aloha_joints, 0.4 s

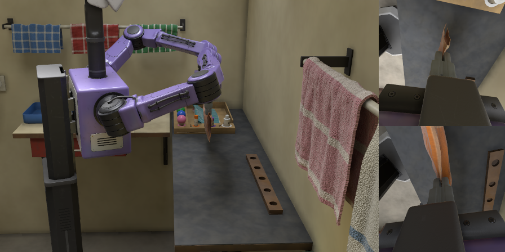R joints 110 18 85 89 -35 -112 34, 479 -6 199, 1 0 -100, 95 -30 1, 2. L joints 130 33 54 90 -27 -97 146, 534 170 199, 0 0 -100, 95 -30 0, 2. Torso joints 677. Base. Camera -151 -1532 735, 32 88 -34, 94 -34 1
[2.276, 0.574, 0.947, 1.575, -0.476, -1.686, 2.542, 0.02, 1.925, 0.322, 1.480, 1.558, -0.606, -1.952, 0.599, 0.02, 0.677, 0.000, 0.000, 0.000]

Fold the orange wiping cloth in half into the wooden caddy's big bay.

[2.326, 0.553, 0.944, 1.533, -0.397, -1.753, 2.544, 0.00, 1.990, 0.309, 1.478, 1.517, -0.521, -1.998, 0.600, 0.00, 0.677, 0.000, 0.000, 0.000]
